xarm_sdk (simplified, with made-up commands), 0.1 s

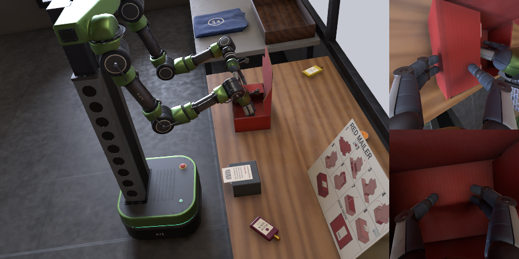R 601 -60 22, 39 -7 -92, -4 -100 6, 60, tips 0 -39 145, 12 38 146, -12 38 147. L 559 82 84, 30 -51 -81, -16 -86 48, 55, tips 0 36 146, 12 -36 146, -12 -36 147. Base. Camera 518 -1466 1235, -11 74 -67, 99 2 -15
right.set_servo_cartesian([601.3, -59.6, 22.3, 176.4, -22.8, -0.8])
right.set_gripper_position(406)
right.move_thumb(0.0, -39.2, 145.4)
right.move_index(11.5, 38.2, 146.3)
right.move_middle(-11.5, 38.2, 146.7)
left.set_servo_cartesian([559.0, 81.5, 84.5, 149.3, -19.9, 0.6])
left.set_gripper_position(370)
left.move_thumb(0.0, 36.3, 145.9)
left.move_index(11.5, -35.5, 146.4)
left.move_middle(-11.5, -35.8, 146.5)
base.move(0.0, 0.0, 0.0)

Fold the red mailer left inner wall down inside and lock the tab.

right.set_servo_cartesian([599.2, -59.5, 7.3, 175.7, -22.0, -0.3])
right.set_gripper_position(424)
right.move_thumb(0.0, -45.4, 147.2)
right.move_index(11.5, 37.9, 146.3)
right.move_middle(-11.5, 31.4, 147.0)
left.set_servo_cartesian([561.0, 79.5, 81.0, 154.5, -20.6, 0.7])
left.set_gripper_position(365)
left.move_thumb(0.0, 36.4, 145.9)
left.move_index(11.5, -35.0, 146.4)
left.move_middle(-11.5, -35.0, 146.5)
base.move(0.0, 0.1, 0.0)
